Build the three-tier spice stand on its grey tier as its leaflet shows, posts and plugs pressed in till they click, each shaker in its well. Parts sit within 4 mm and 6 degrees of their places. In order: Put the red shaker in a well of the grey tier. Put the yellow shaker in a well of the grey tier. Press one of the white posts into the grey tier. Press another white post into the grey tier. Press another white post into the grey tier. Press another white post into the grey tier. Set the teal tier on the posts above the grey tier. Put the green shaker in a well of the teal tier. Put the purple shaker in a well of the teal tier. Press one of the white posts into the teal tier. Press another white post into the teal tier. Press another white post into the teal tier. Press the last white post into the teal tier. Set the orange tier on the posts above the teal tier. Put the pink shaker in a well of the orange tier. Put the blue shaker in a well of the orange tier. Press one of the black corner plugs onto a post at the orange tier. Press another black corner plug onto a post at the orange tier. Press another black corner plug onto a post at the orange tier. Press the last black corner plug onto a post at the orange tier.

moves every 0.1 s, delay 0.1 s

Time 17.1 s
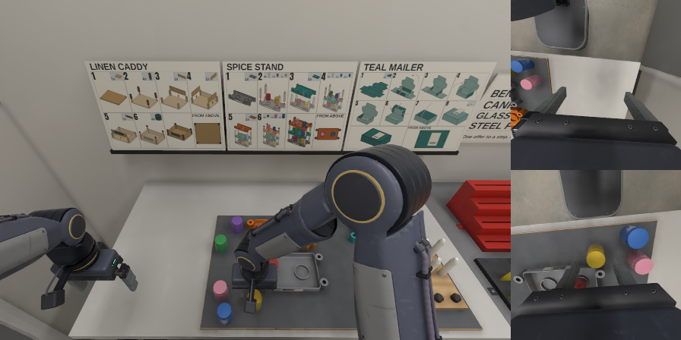C541 R499677318500600500400500499062e535552300 L412646309500600500400500499110e420539248 E500541

R501526499
R501523499
R501516500
R501508499
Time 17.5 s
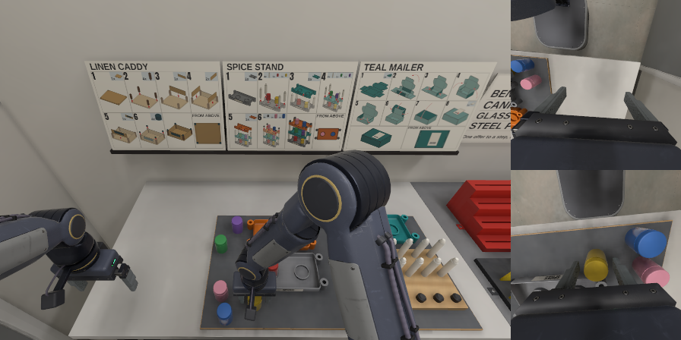C541 R499688317501600500400501499062e528558304 L412646309500600500400500499110e421539247 E500541

hold
hold
R501499500500500501460
R501499500500500501460
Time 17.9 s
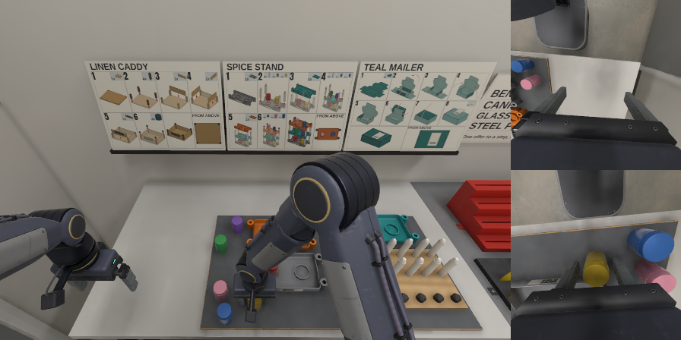C541 R499690317500600500400500499062e526559305 L412646309500600500400500499110e421539247 E500541

R500499499500500500460
hold
R501500499500500500460
R501500499500500500460
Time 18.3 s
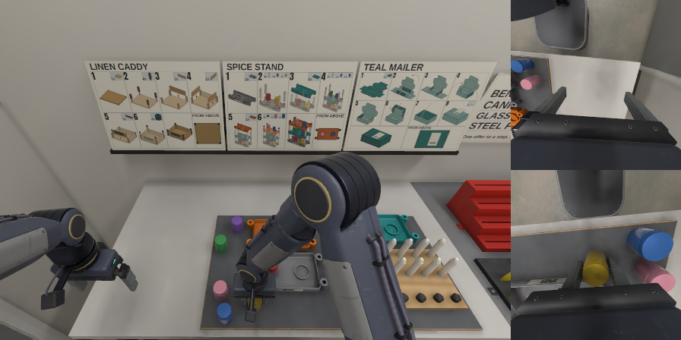C541 R499690317500600500400500499042e526559305 L412646309500600500400500499110e421539247 E500541

R501498499501500500490
R501488499501500500490
R502475500500500500490
R506462502
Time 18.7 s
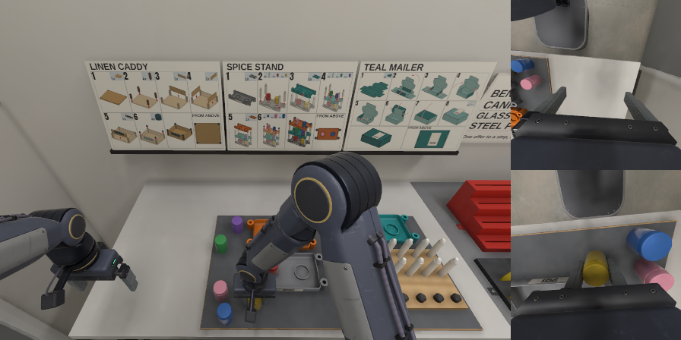C541 R499688317500600500400500499041e527558304 L413646309500600500400500499110e421539247 E500541

R512454506e542477483
R522456512
R533466519
R541484524
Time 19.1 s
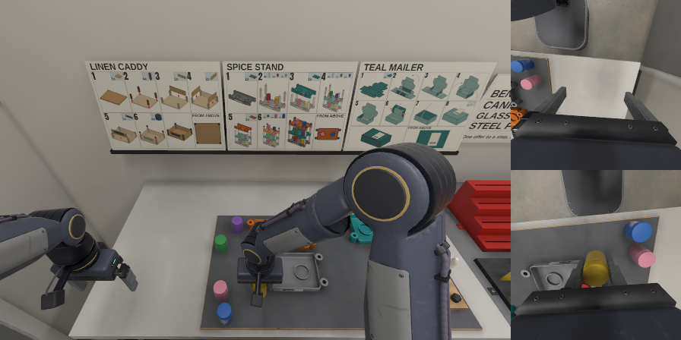C541 R504671321500600500400500499041e543549297 L413646309500600500400500499110e421539248 E500541

R545500526
R544513526
R543520526
R540525524
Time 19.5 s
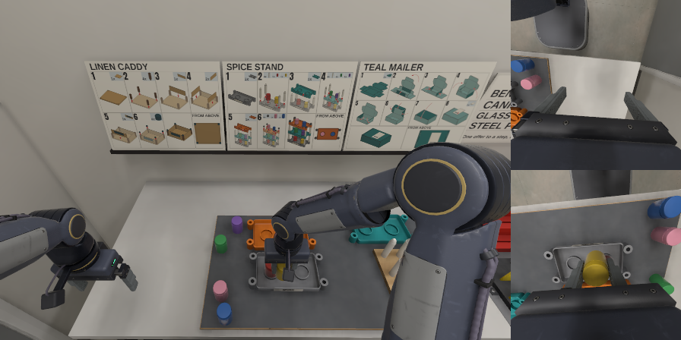C541 R521669332500600500400500499041e556549298 L412646309500600500400500499110e420539248 E500541

R535527520
R525524514
R515517508
R507509503
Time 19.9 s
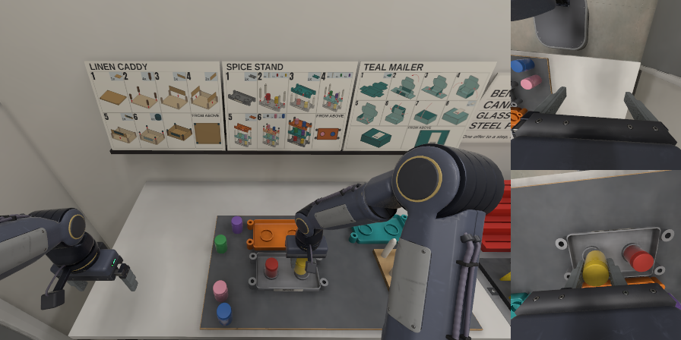C541 R535680341500600499400500499041e561556306 L412646309500600500400500499110e420539247 E500541

hold
hold
hold
R501504499
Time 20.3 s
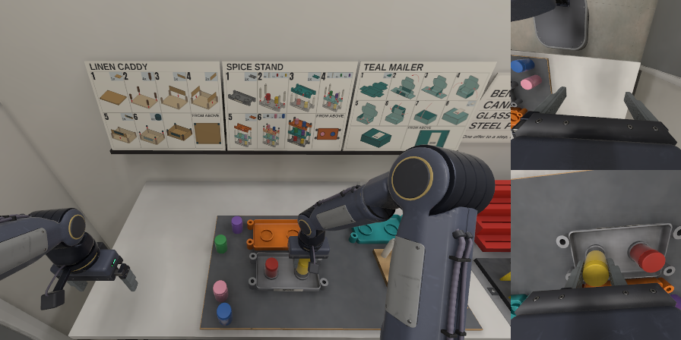C541 R537683342500600500400500499041e562558308 L412646309500600500400500499110e420539247 E500541

R501508499500500501500
R500511499
R500510499
R500508499
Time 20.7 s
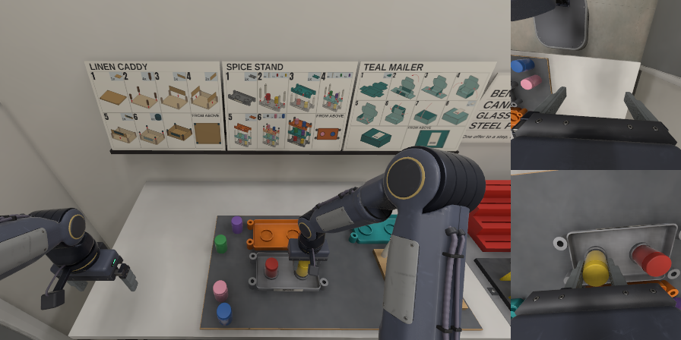C541 R537686342499600500400499499041e561560310 L412646309500600500400500499110e420539247 E500541

R500506499
R500504499
hold
hold
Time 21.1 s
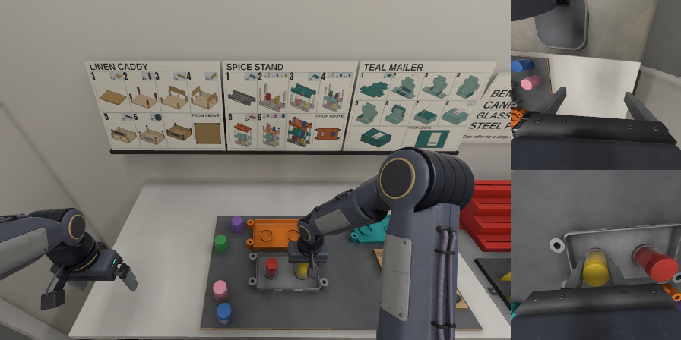C541 R537689342499600500400499499041e560561312 L412646309500600500400500499110e420539247 E500541

R501500499
hold
hold
R500500499500500500514
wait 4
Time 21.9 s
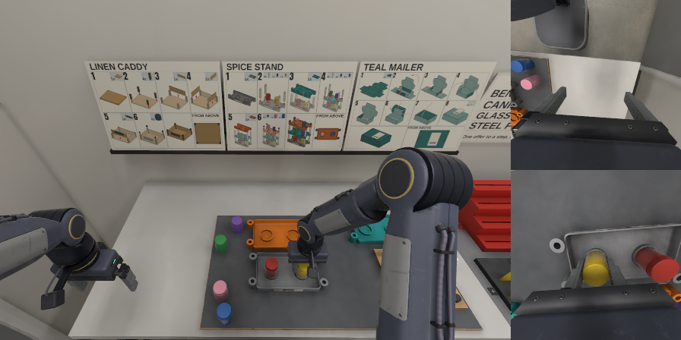C541 R537689342500600500400500499048e560562312 L412646309500600500400500499110e420539247 E500541

R501499499
R501497499
R500488499
R502477499500499500482
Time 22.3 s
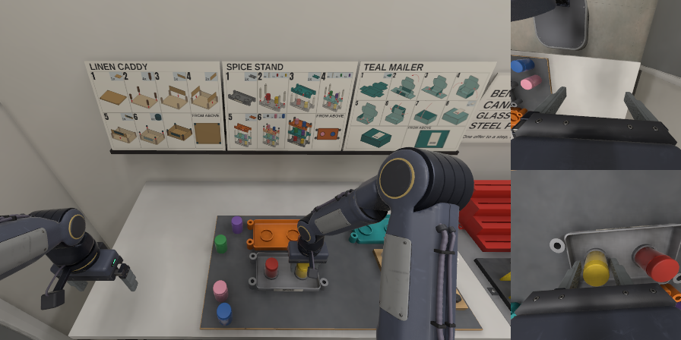C541 R537689342500600500400500499055e560561312 L412646309500600500400500499110e420539247 E500541

R509468501500495500500
R519464503500491500500
R532467506500488500500
R542474507500486500500
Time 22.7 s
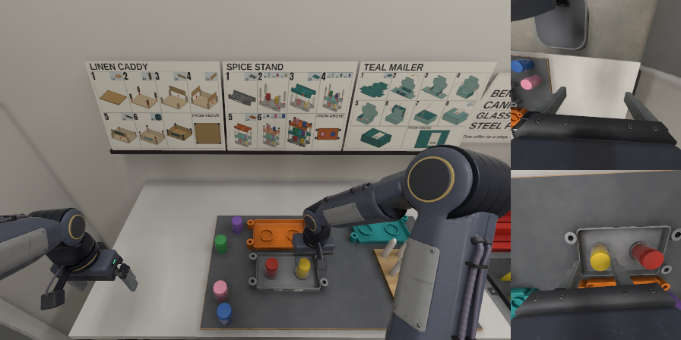C541 R541677342500600500400500492055e567555303 L412646309500600500400500499110e420539247 E500541

R548480508500485500500
R551484509500485500500
R553486509500485500500
R552488509501485500500
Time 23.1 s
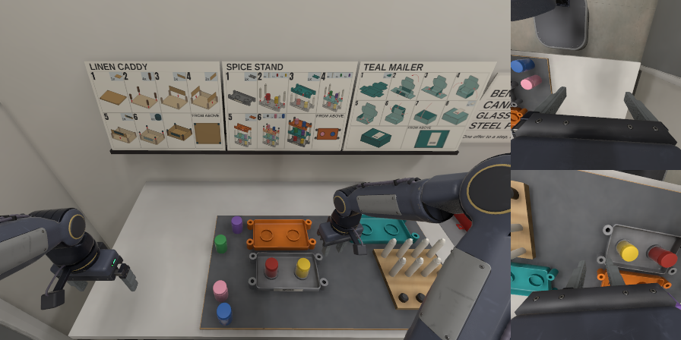C541 R560667346500600500404500471037e579553295 L412646309500600500400500499110e420539247 E500541

R551491509501485500500
R552492510500485499500
R553493510500485499500
R552495509500484500500
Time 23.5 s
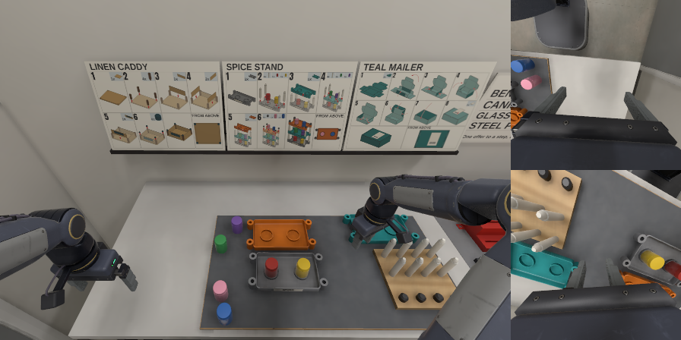C541 R582663351500600500413500451037e588555291 L412646309500600500400500499110e420539247 E500541

R551497508501485500500
R546499508501487500500e519515501
R534502506500490499500e516514502
R523505503500493499500e510511503
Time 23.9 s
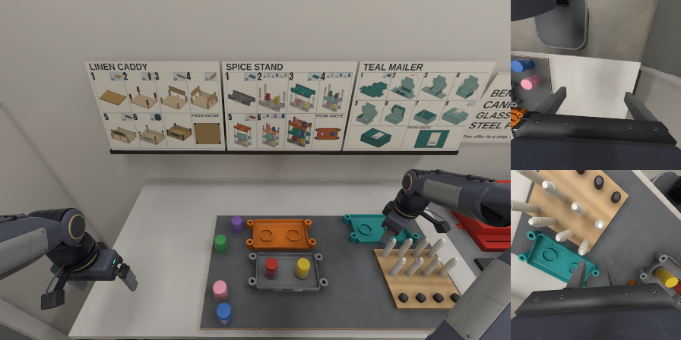C541 R603662355499600500425499433037e596560290 L412646309500600500400500499110e420539247 E500541

R510503501
hold
hold
hold
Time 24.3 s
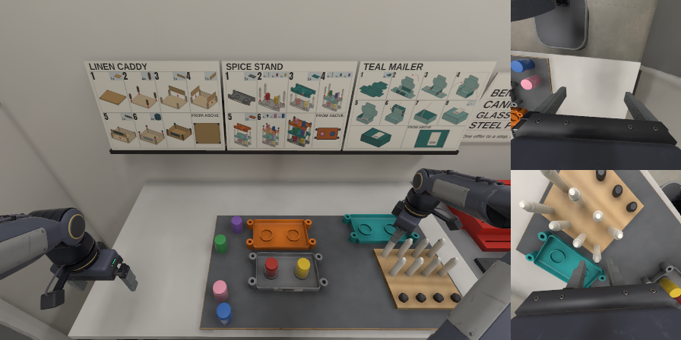C541 R610663356500600500430500429037e598563291 L412646309500600500400500499110e420539247 E500541

R500500499
hold
R499506498500499500500
R499516498
R499526498
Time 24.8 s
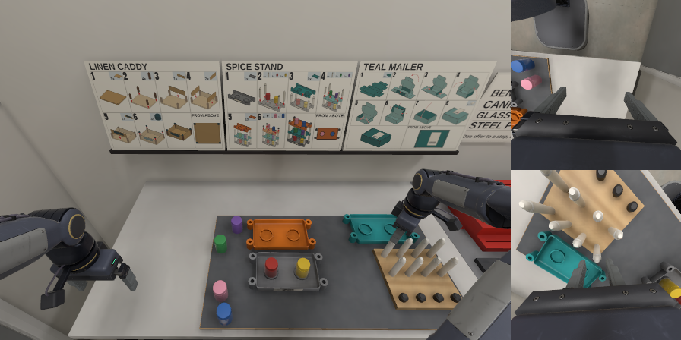C541 R610664356500600500430500429037e599563291 L412646309500600500400500499110e420539247 E500541

R500533498
R500532499
R499527499
R499517500
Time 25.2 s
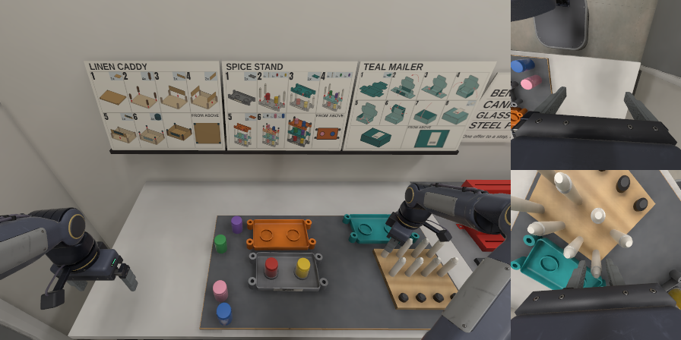C541 R609677356500600499430499428037e601569296 L412646309500600500400500499110e420539247 E500541

R500507499
hold
hold
R499499499500500500463
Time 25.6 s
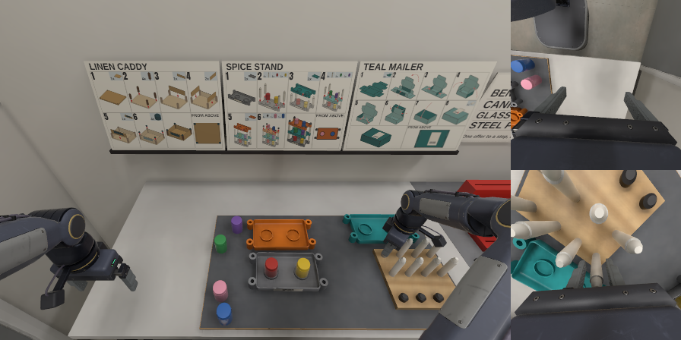C541 R609682356500600500430500428037e601571298 L412646309500600500400500499110e420539247 E500541

hold
hold
R500499499
hold
